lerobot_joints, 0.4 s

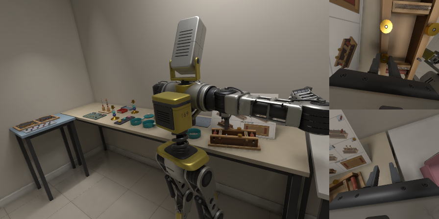R joints 93 99 -96 123 -106 44 20, 439 -396 219, 70 12 -70, 18 -98 0, 29. L joints 89 7 -104 96 88 -76 -161, 369 -38 92, 0 0 -100, -95 -33 0, 22. Torso joints 467. Base. Camera -583 -589 592, 60 74 -31, 75 -65 -11
{"right_j1.pos": 92.6, "right_j2.pos": 99.2, "right_j3.pos": -95.6, "right_j4.pos": 122.8, "right_j5.pos": -105.9, "right_j6.pos": 44.0, "right_j7.pos": 19.5, "right_grip.pos": 26, "left_j1.pos": 89.4, "left_j2.pos": 7.1, "left_j3.pos": -104.5, "left_j4.pos": 96.4, "left_j5.pos": 87.8, "left_j6.pos": -75.8, "left_j7.pos": -161.3, "left_grip.pos": 20, "t1.pos": 467.3, "forward.pos": 0.0, "left.pos": 0.0, "turn_left.pos": 0.0}

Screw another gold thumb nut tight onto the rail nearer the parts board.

{"right_j1.pos": 92.6, "right_j2.pos": 99.2, "right_j3.pos": -95.6, "right_j4.pos": 122.8, "right_j5.pos": -105.9, "right_j6.pos": 44.1, "right_j7.pos": 19.5, "right_grip.pos": 26, "left_j1.pos": 89.0, "left_j2.pos": 7.2, "left_j3.pos": -104.0, "left_j4.pos": 96.4, "left_j5.pos": 87.5, "left_j6.pos": -76.2, "left_j7.pos": -150.2, "left_grip.pos": 30, "t1.pos": 467.3, "forward.pos": -0.1, "left.pos": 0.0, "turn_left.pos": 0.0}
